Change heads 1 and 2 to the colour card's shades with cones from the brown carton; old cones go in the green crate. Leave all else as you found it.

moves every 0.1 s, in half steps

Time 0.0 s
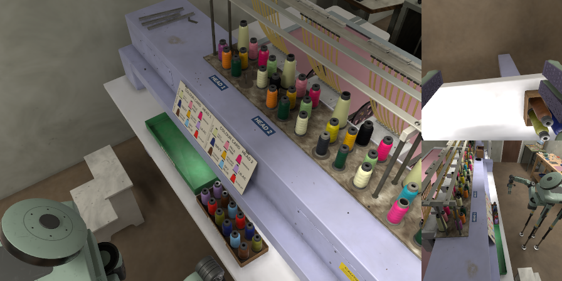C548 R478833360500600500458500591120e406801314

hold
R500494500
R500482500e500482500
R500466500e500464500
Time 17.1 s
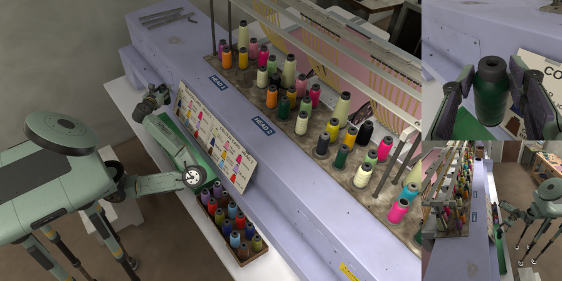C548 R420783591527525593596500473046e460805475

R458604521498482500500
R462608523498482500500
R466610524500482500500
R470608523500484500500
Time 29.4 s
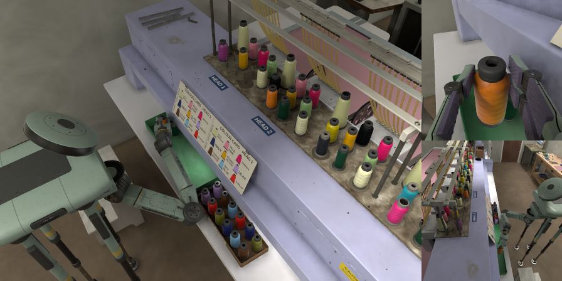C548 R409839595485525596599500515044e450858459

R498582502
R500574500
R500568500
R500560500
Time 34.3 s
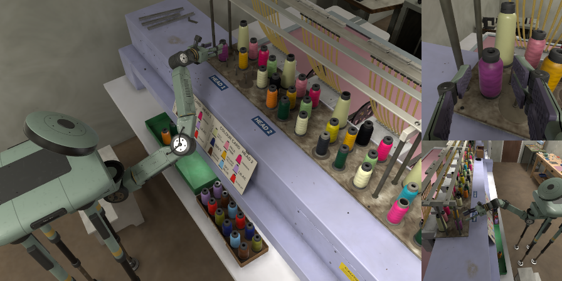C548 R486743618561526575578500437055e449783500

R536526545
R537526547
R534520542
R528514535502500500500
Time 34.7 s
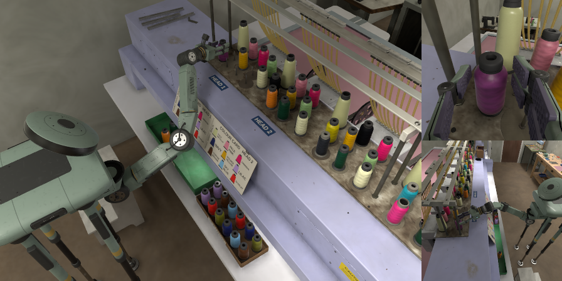C548 R494748628561526575578500437055e447785508

R520510526502500500465
R512506516
hold
hold
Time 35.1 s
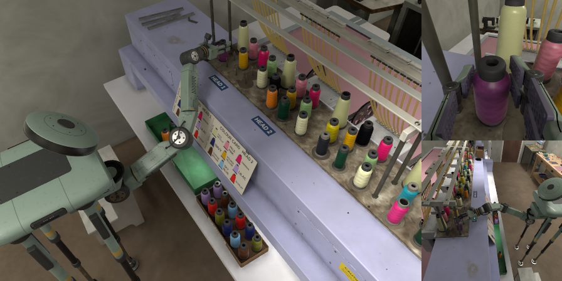C548 R496749631561526575578500437047e446785512

hold
hold
R500496500
R500480500
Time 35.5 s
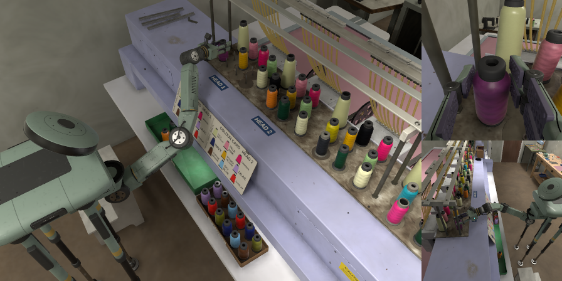C548 R496749631561526575578500437046e446785512

R500458500
R498436498
R494424493
R473438469e487476497
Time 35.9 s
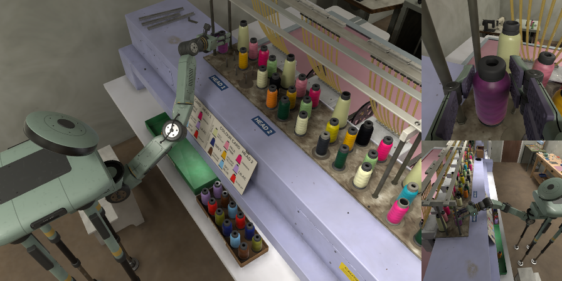C548 R495735630561526575578500437046e439777516

R448458440e520500461
R438480419e539512434
R437494417e538510428
R447500434
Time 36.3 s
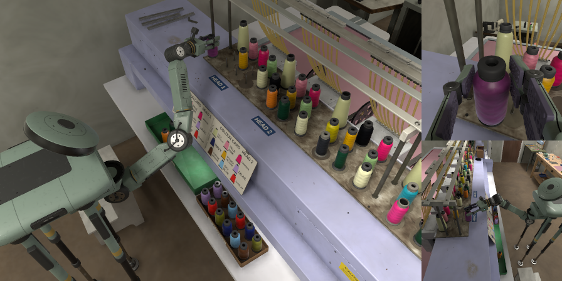C548 R481731613561525575578500437046e446779504

R464502455
R483504479
hold
R500502500
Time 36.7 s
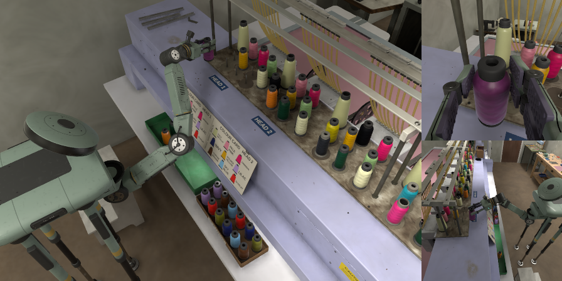C548 R478731609561526575578500437046e448779499

hold
R497500497
R483502489500498500500
R465506479500494500500
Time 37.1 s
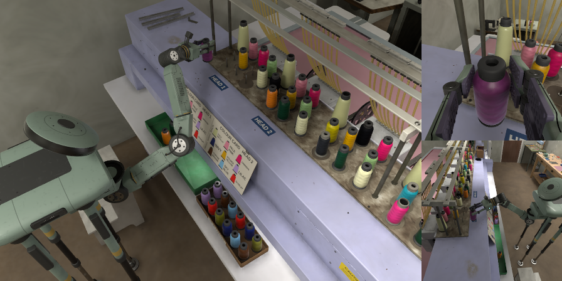C548 R476732607560526576578500438046e448779498

R441508464500490500500
R422512451500486500500
R411522446498482502500
R406534442498480502500e522536460
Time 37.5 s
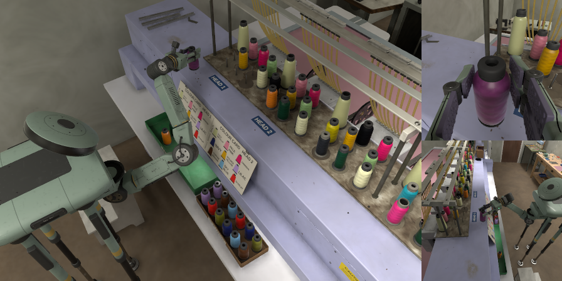C548 R458735597551525582585500447046e452783489

R411548446498478500500
R413562447498478500500
R422576451498478500500
R432586459498478500500
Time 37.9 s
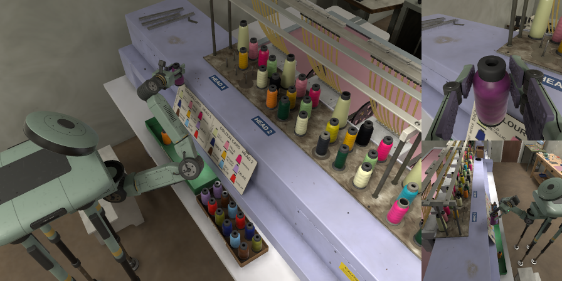C548 R440750585538525589592499461046e457794480

R442598467498478502500
R451606474498480502500e517598474
R460612476498480500500e511608475
R469614480498480500500
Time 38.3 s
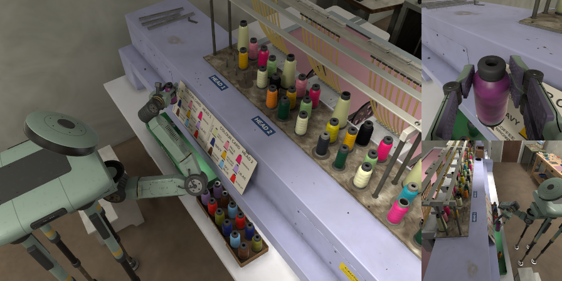C548 R430773579524525594597500475046e461815473

R472616485498480500500
R475616487498482500500
R479618488498480500500
R481620490498478500500
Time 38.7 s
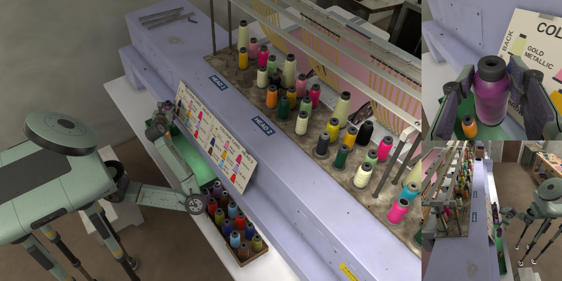C548 R425799576510526596599499490046e457842466

R486620493498474500500
R489618496498472500500
R491620498500476502500
R496620499500484502500
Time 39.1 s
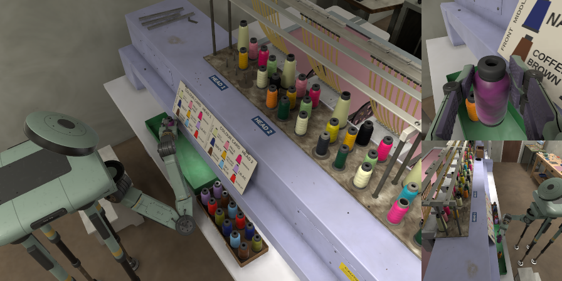C548 R422825576492525597600500508046e441872456

R498612500
R500606500496500499500
R500596500496504499500
R500580500498508500500e417550485
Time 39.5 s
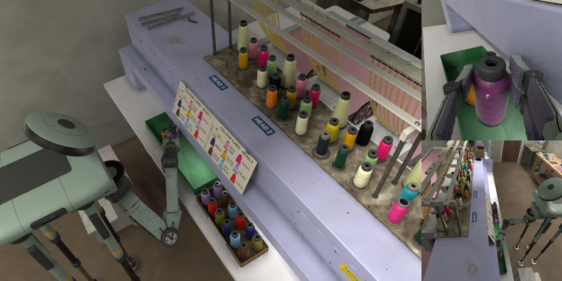C548 R422847576493525597600500507046e418892452

R500574500498510500500e421540484
R501568506496512499500e430532490
R505550523498512500500e456524516
R507528543498512500500e482520541
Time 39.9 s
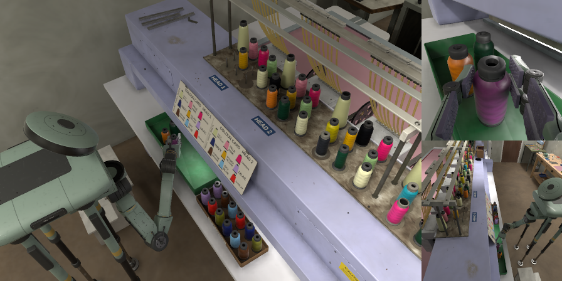C548 R423860580502526597600500498046e403900451

R509512553498510500500e494516559
R510504555500510500500e497514562
R510502555500510500500
R511504553500510500500
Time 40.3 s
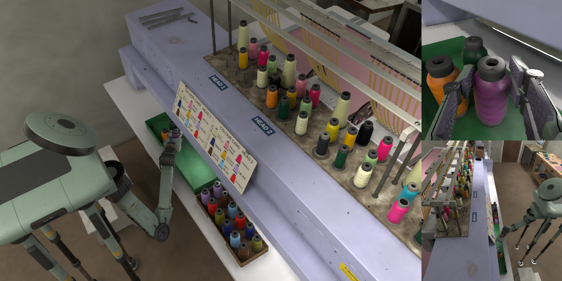C548 R425861592508527596600500491046e403903464

R508510539
R505514522502504500511
R502510510
hold
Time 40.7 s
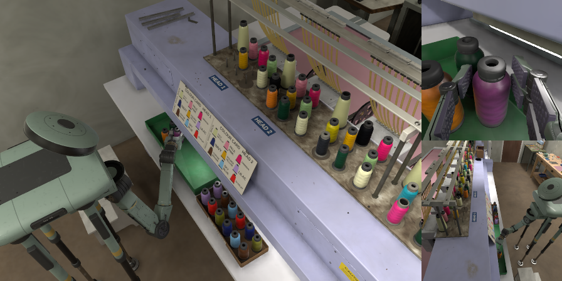C548 R426864596511526596599500489056e403903468

hold
hold
hold
R498494482
R496488460
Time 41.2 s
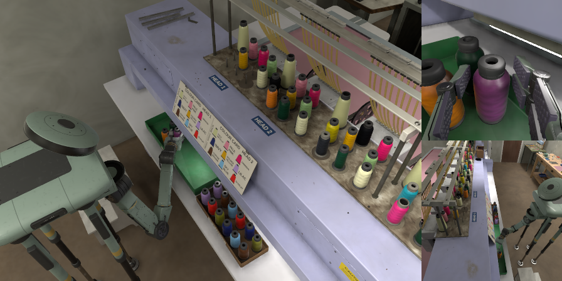C548 R426863593511526596599500489057e402904468

R489476439500494500500
R483468428500484500500
R479466431498476500500
R479466439498470500500
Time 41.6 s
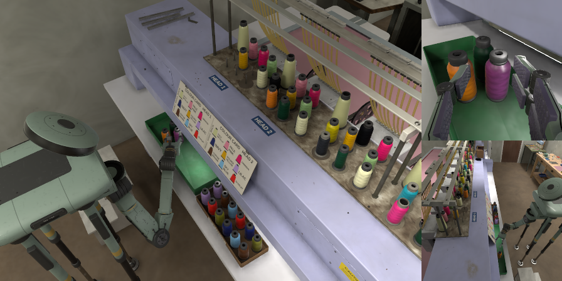C548 R422856579499526597600500501057e404901456

R486478464500478500500e516488478
R495490487e483512516
Re470522533
R502500491500498500500e474516522
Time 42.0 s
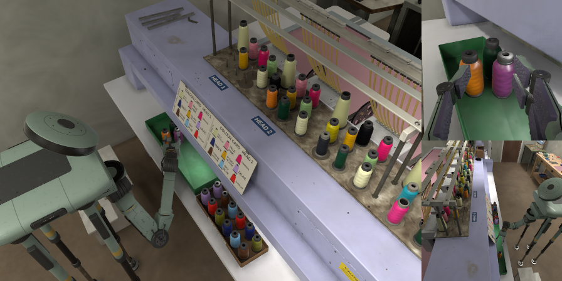C548 R421854576492526596600500508057e403901456

R514494450498492500500e486500483
R525486409498488500500e495488448
R537486388e486486435
R543492386498498500500e473490442
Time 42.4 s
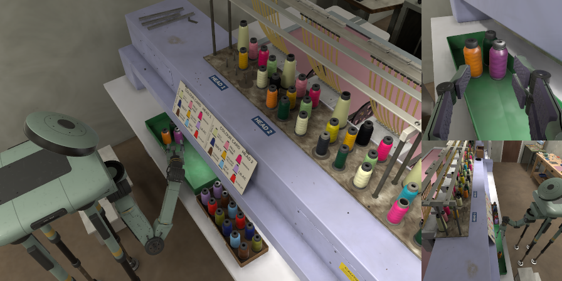C548 R428851556487526596599500513057e399901448

R544494390498504500500
R544494390498510500500
R545494386498514500500
R545494386496520501500
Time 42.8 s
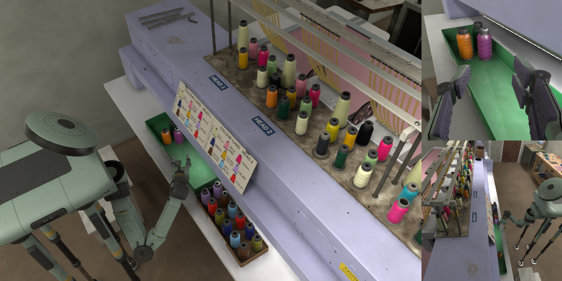C548 R437850532496527596600500504057e390900439

R545494388496526501500
R545496386498530500500e454500485
R545498388498534500500e452504496
R546500390496538501500e458506505
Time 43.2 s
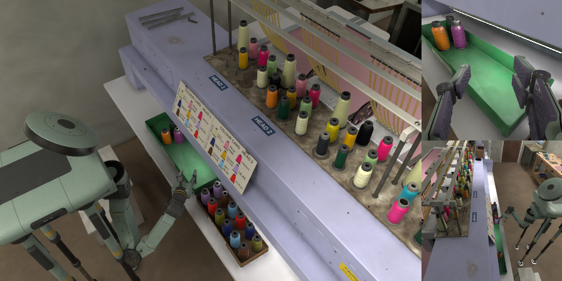C548 R447849507519529594598500480057e379900436

R544502390496538501500e472512520
R546506390498536500500e479510519
R545508388498538500500e485508514
R545508388498540500500e488504511
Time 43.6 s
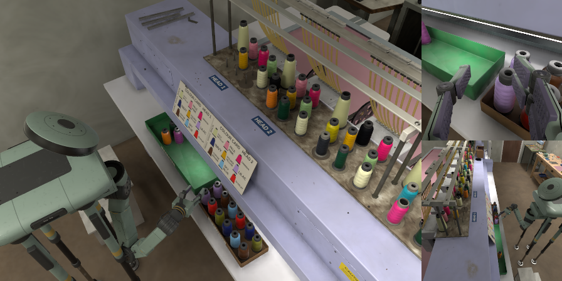C548 R457850483545530584588500453057e374902440

R545508386498540502500e491502504
R545508386498540502500e497500503
R547508386498542500500
R546508390498542500500e502500498
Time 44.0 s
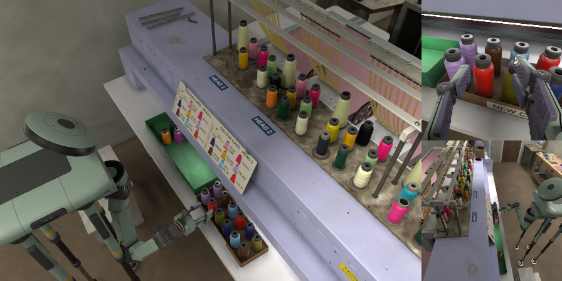C548 R466852458567531567571500430057e372902440

R542508393498540502500e507500496
R540508401498536502500e505496493
R531506426498528500500
R520504451498520500500
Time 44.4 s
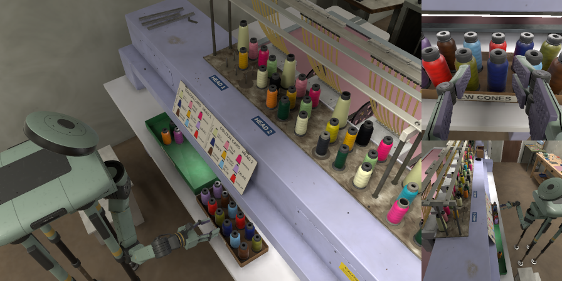C548 R474853440580532550553500415057e373902439

R509500476
R503500493500504500500
hold
hold
